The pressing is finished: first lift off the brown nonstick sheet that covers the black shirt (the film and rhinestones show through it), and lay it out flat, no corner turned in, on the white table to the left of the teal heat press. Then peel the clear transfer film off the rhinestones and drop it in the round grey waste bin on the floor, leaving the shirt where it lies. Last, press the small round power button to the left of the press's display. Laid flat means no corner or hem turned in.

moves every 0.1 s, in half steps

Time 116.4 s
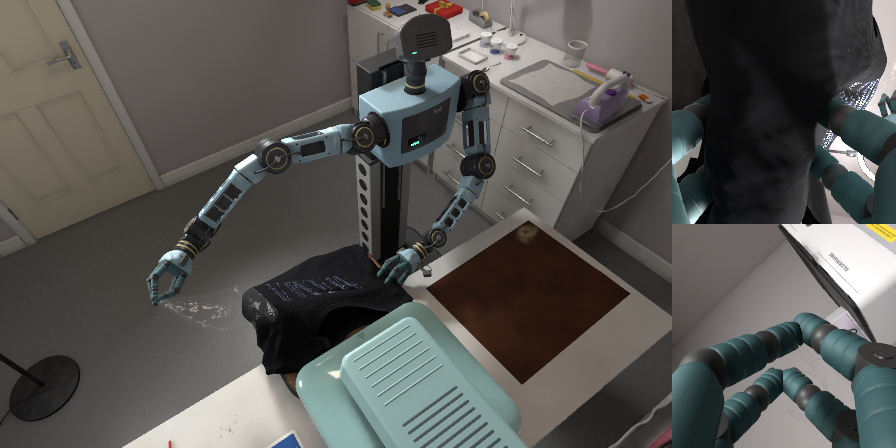C549 R364733402467507406562577484000t516504628i519512634m481504632r481495632e438699498 L517797452422518441485402489038t518519631i519465631m481465631r481520631e604759542

hold
hold
hold
hold
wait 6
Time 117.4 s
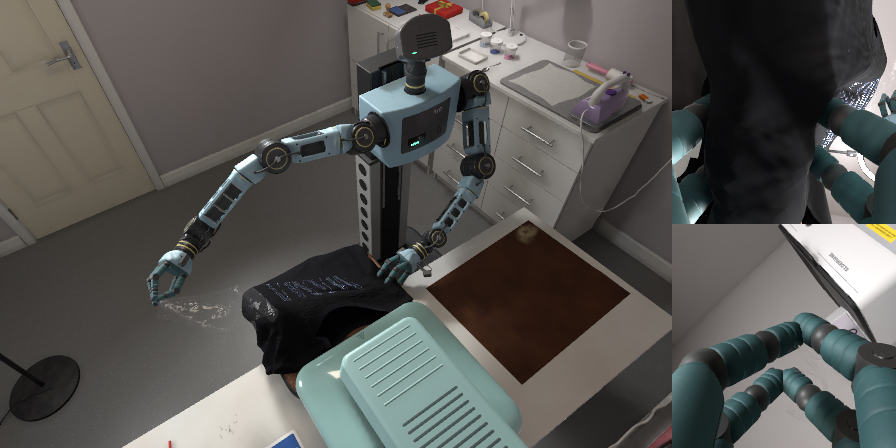C549 R364733402467507406562577484000t516504628i519512634m481504632r481495632e438699498 L517797452422518441485402489038t518519631i519465631m481465631r481520631e604759542

hold
hold
hold
hold
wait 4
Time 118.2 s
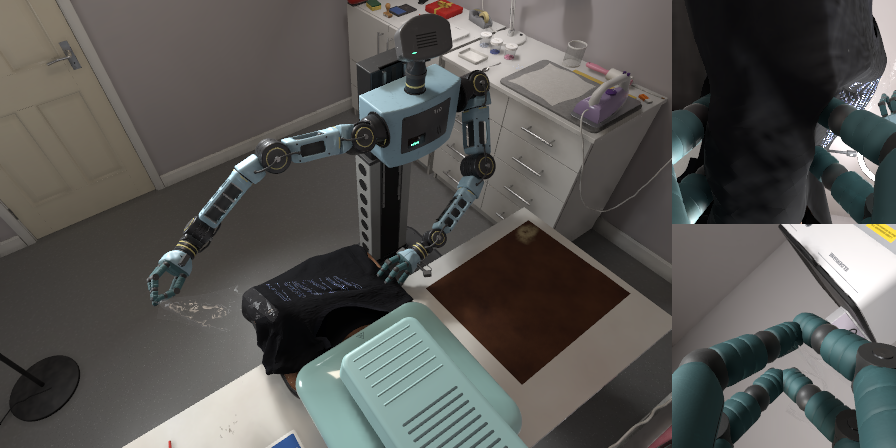C549 R364733402467507406562577484000t516504628i519512634m481504632r481495632e438699498 L517797452421518441485402489038t518519631i519465631m481465631r481520631e604759542

hold
hold
hold
hold
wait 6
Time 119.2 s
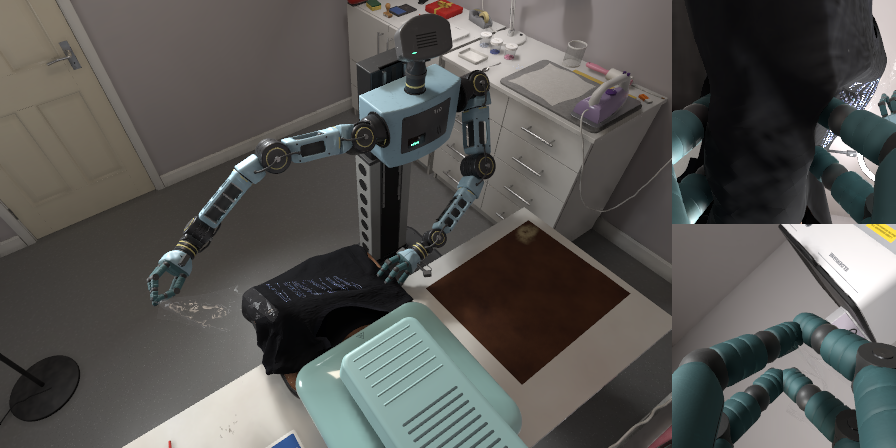C549 R364733402467507406562577484000t516504628i519512634m481504632r481495632e438699498 L517797452422518441485402489038t518519631i519465631m481465631r481520631e604759542

hold
hold
hold
hold
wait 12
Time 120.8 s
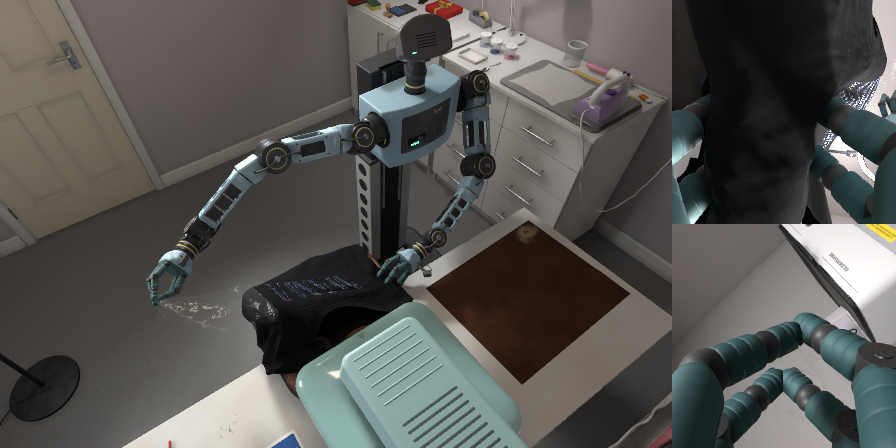C549 R364733402467507406562577484000t516504628i519512634m481504632r481495632e438699498 L517797452421518441485402489038t518519630i519465631m481465631r481520631e604759542

R512498480502506502500
R525500459504510506500
R535502441506512508500
R542504435506512510500
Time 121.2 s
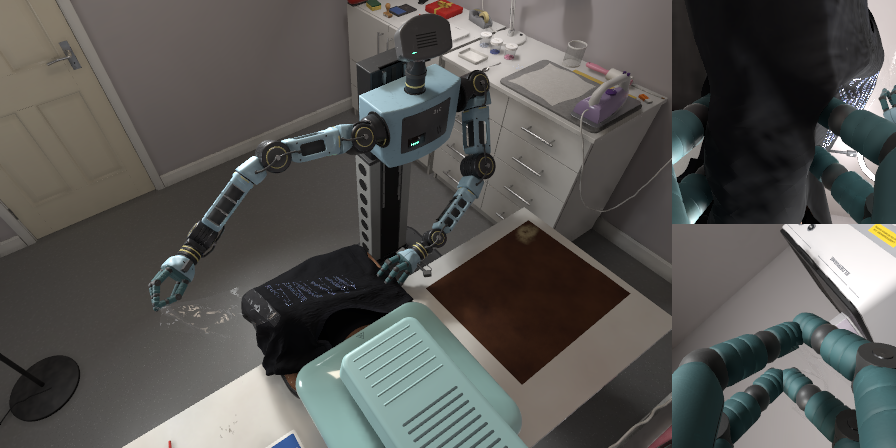C549 R366733398463508407560578483000t516504628i519512634m481504632r481495632e438699497 L517797452421518441485402489038t518519630i519465631m481465631r481520631e604759542

R546504433506512510500
R548504433506512510500
R552504433508510510500
R552504435508508508500
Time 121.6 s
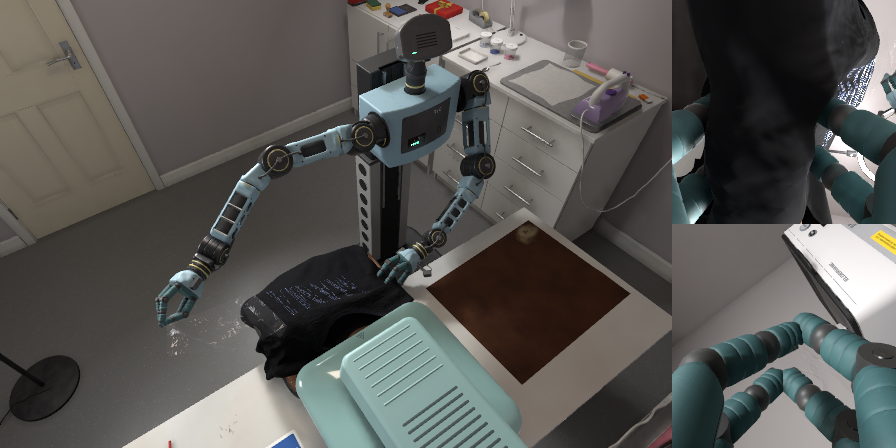C549 R374735385455509411553583482000t516504628i519512634m481504632r481495632e440702494 L517797452422518441485402489038t518519631i519465631m481465631r481520631e604759542

R553504439508504508500
R557506443508504508500
R559506445508502508500
R561506447510502508500
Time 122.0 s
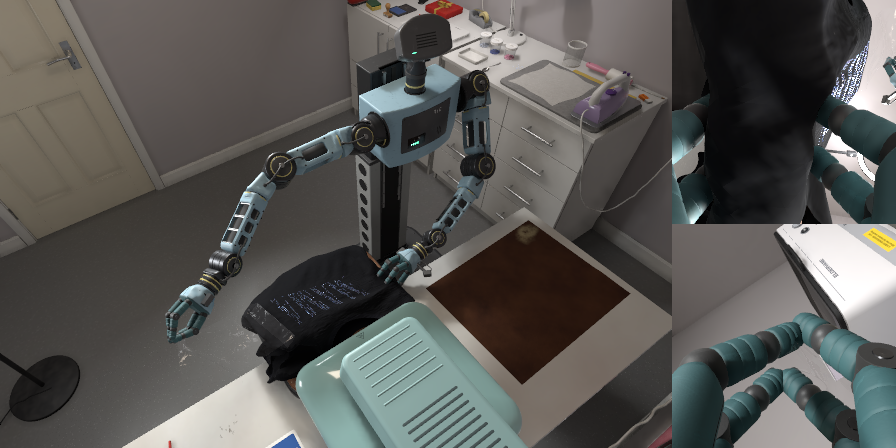C549 R381736376453511412550585484000t516504628i519512634m481504632r481495632e442706488 L517797452422518441485402489038t518519631i519465631m481465631r481520631e604759542

R563506447510502508500
R563506449510502508500
R559506455508500508500
R553504461508500506500
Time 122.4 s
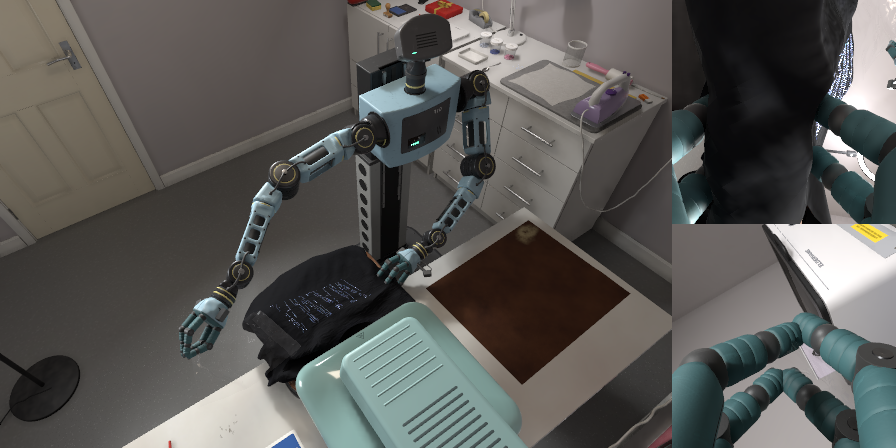C549 R393738366451515414546588489000t516504628i519512634m481504632r481495632e446711484 L517797452422518441486402489038t518519630i519465631m481465631r481520631e604759542

R537500475
hold
hold
hold
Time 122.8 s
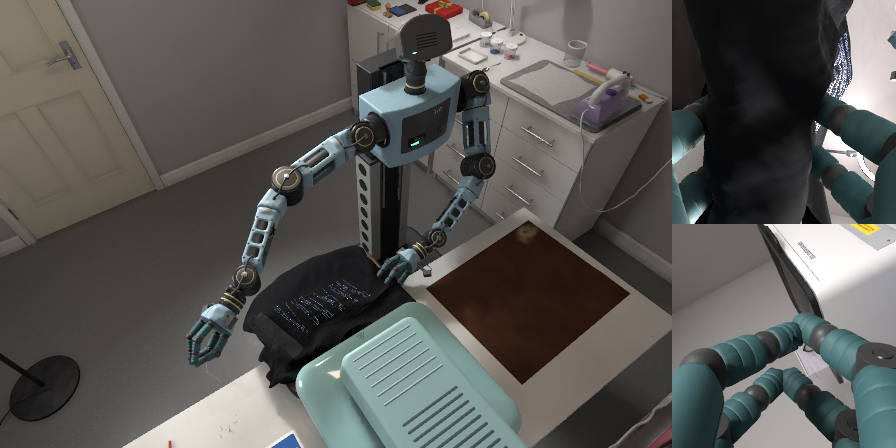C549 R397738362451516414544589491000t516504628i519512634m481504632r481495632e448714481 L517797452422518441486402489038t518519631i519465631m481465631r481520631e604759542

hold
hold
hold
R502496506
R502494508
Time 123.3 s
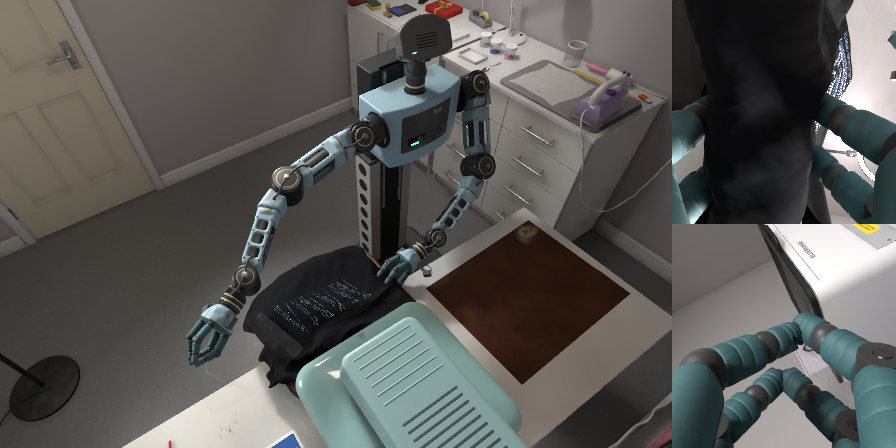C549 R397738362451516414544589491000t516504628i519512634m481504632r481495632e448714481 L517797452422518441486402489038t518519631i519465631m481465631r481520631e604759542

hold
hold
hold
R500498504
hold
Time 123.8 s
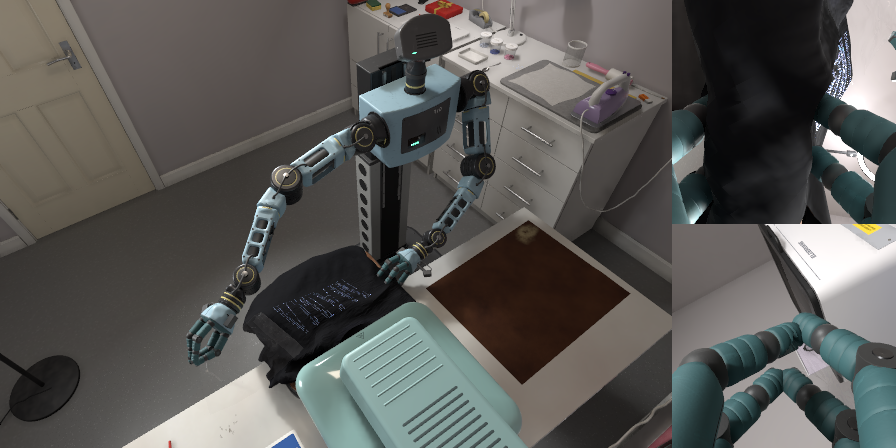C549 R397738362451516414544589491000t516504628i519512634m481504632r481495632e447713482 L517797452422518441486402489038t518519631i519465631m481465631r481520631e604759542

hold
hold
hold
hold
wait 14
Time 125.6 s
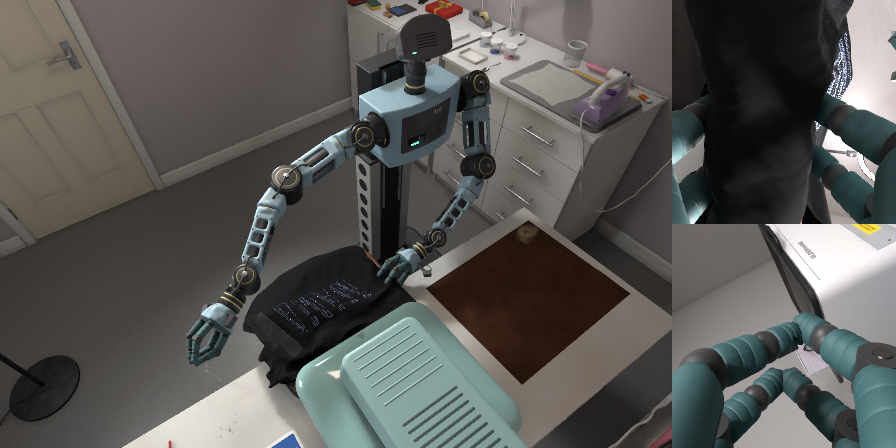C549 R397738362451516414544589491000t516504628i519512634m481504632r481495632e447713482 L517797452422518441486402489038t518519630i519465631m481465631r481520631e604759542

hold
hold
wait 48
L504502502
L508502506
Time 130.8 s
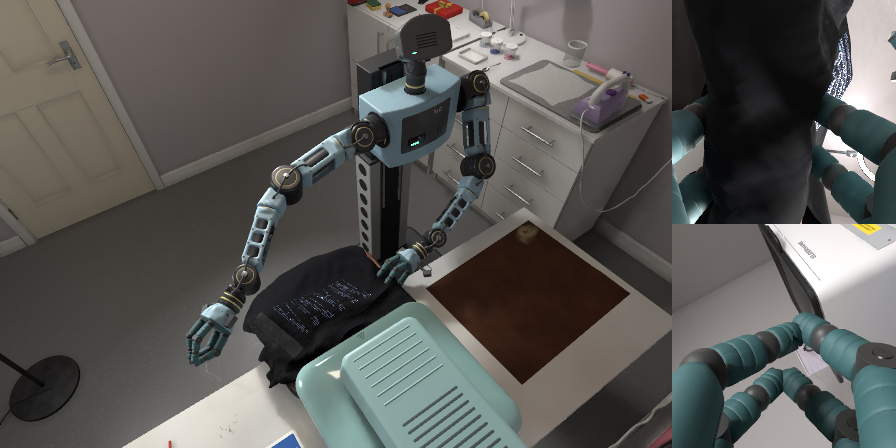C549 R397738362451516414544589491000t516504628i519512634m481504632r481495632e447713482 L517797452422518441486402489038t518519631i519465631m481465631r481520631e604759542

L512502508
L518502512
L522500515
L526500517
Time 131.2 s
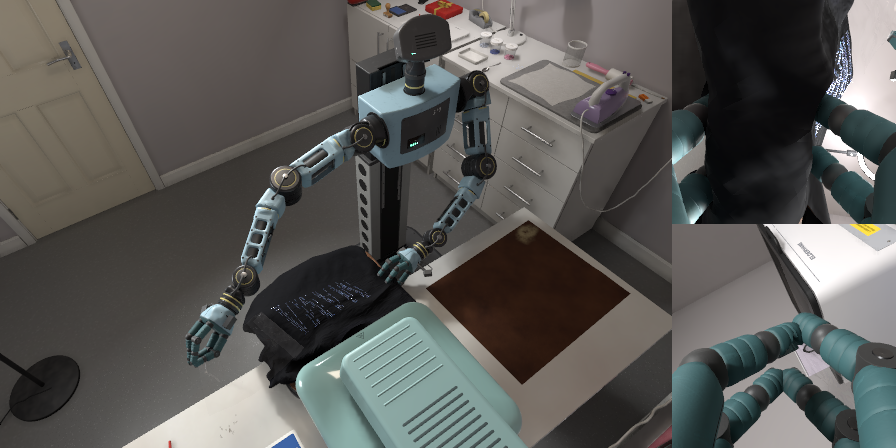C549 R397738362451516414544589491000t516504628i519512634m481504632r481495632e447713482 L517797453421518441485402489038t518519631i519465631m481465631r481520631e606760542

R504492508 L528500517
R504494508 L526500517
L526500517
L526500515
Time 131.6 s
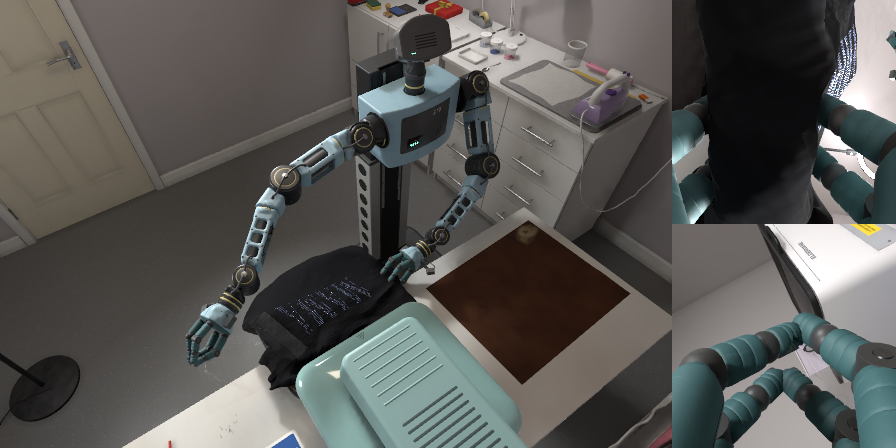C549 R397738362451516414544589491000t516504628i519512634m481504632r481495632e447713482 L520797454421518441486402489038t518519630i519465631m481465631r481519631e609760544

L528500517
L530500517
L530500517
L526500515
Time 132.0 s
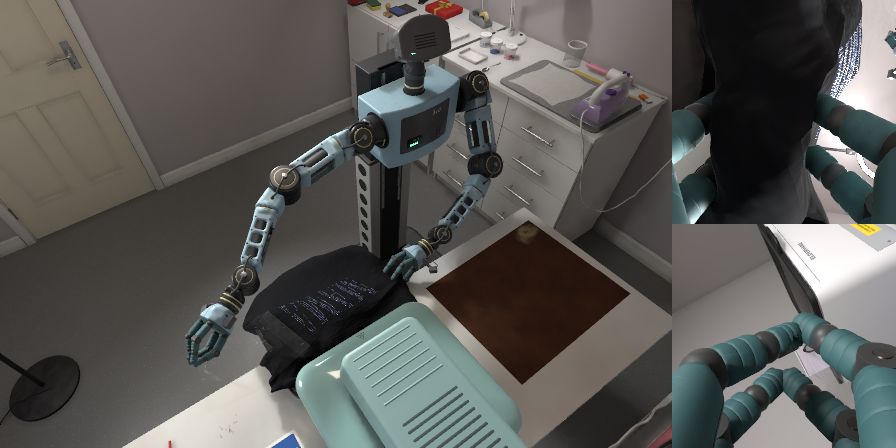C549 R397738362451516414544589491000t516504628i519512634m481504632r481495632e447713482 L523797456422518440485402489026t518513629i519471630m481467631r481517630e613761545

Lt500481492m500537487
R498504500 Lt500488496i500518492m500521491r500480489
R494504500
R496498504 Lt500487495i500519492r500479489
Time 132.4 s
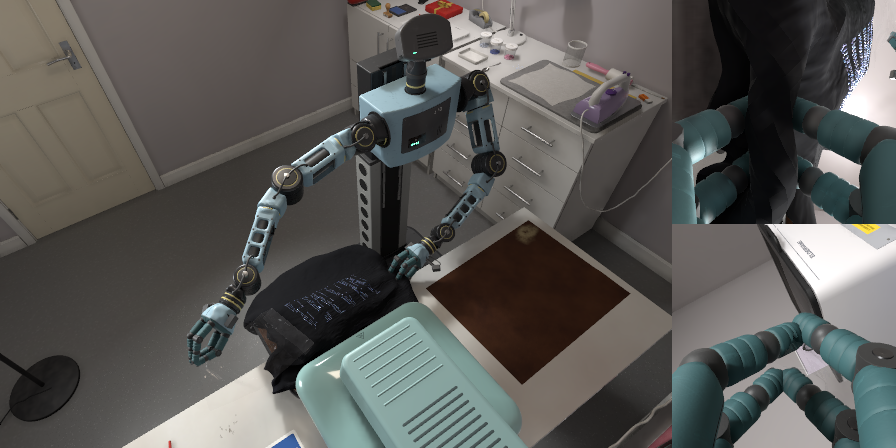C549 R397738362451516414544589491000t516504628i519512634m481504632r481495632e448714482 L525797457422519441485402488001t518502626i519485627m481484628r481502625e614760545

R502496504 L500500502t500487494i500521490m500523489r500478488
Lt500487493i500522489m500524488r500478487
Lt500486493i500523489m500525488r500477486
R500498502
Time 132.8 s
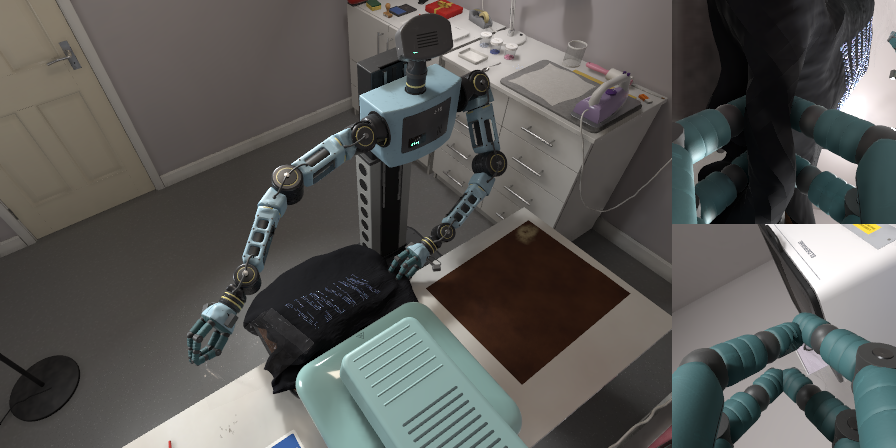C549 R398738363451516414544589491000t516504628i519512634m481504632r481495632e448714482 L525797457422519441485402488001t518502627i519485628m481483628r481501626e614760545

hold
Lt500486492i500525488m500526487
Lm500527487r500477485
R498498502 Lt500485492i500525487
hold
Lm500527486r500476485
Lt500485491i500526486
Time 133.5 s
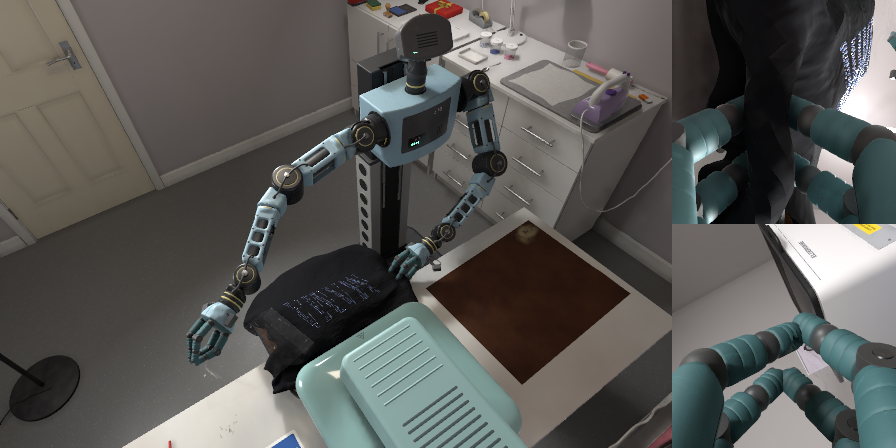C549 R397737363451516414544589491000t516504628i519512634m481504632r481495632e448714482 L525797457422519441485402488001t518501627i519484629m481483629r481501627e614760545

hold
R500500502 Lr500476484
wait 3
R500498502
L496500500
Re500506500 Le502504494
Re498512502 Le508508492
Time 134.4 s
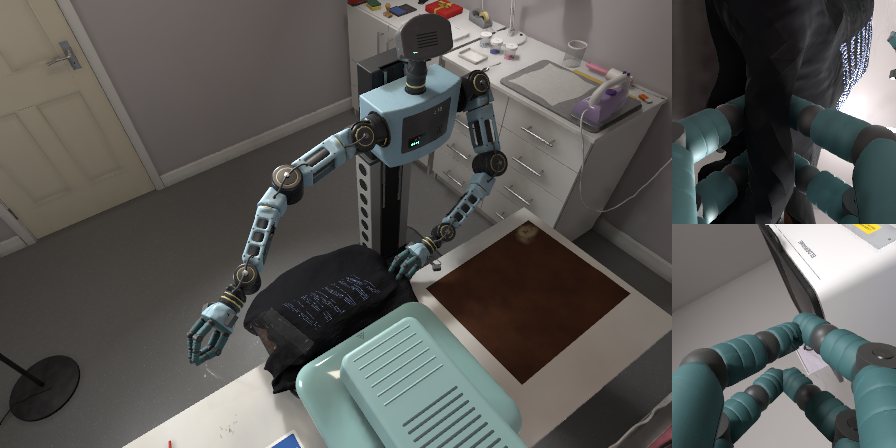C549 R398738363451516414544589491000t516504628i519512634m481504632r481495632e447714482 L525797457422519441485402488001t518501627i519484629m481483629r481501627e615760545

R498496502e498520502 Le512514490
Re496524504 Le514518488
Re496528504 Le516520486
Re496532504 Le518522484
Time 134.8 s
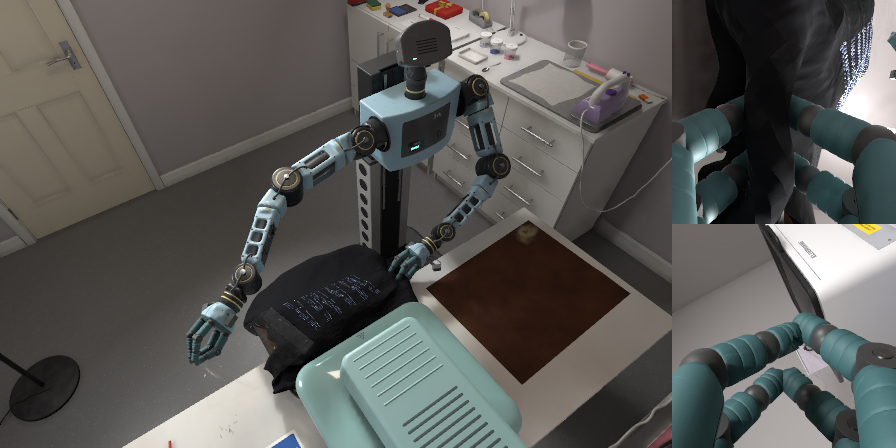C549 R397737363451516414544589491000t516504628i519512634m481504632r481495632e447717482 L525797457422519441485402488001t518501627i519484629m481483629r481501627e618763543

Re496536504 Le520522482
Re496540504 L498500500e520522482
R500498502498500502500e498542502 Le520522480
Re498544502 Le518520480
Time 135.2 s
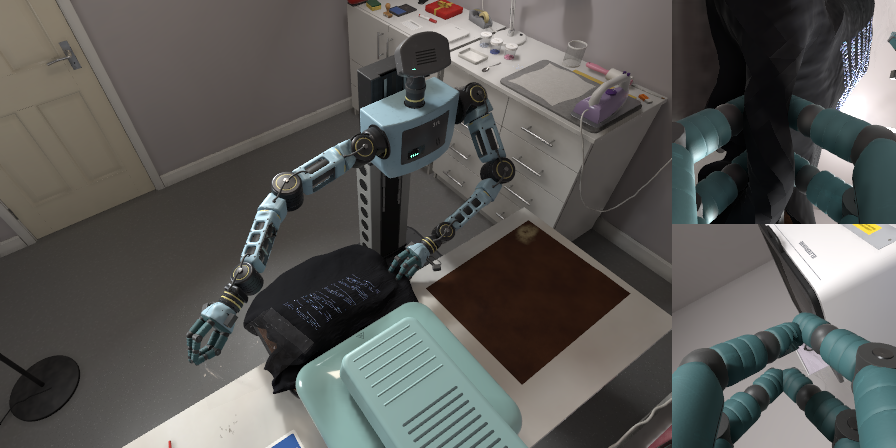C549 R397737363451516414544589491000t516504628i519512634m481504632r481495632e446723484 L525797457422519441485402488001t518501627i519484629m481483629r481501627e622766541

Re500546500 Le518520480
Re502548498 Le516518480
Re504550496 Le514518480
Re504552494 Le514518480
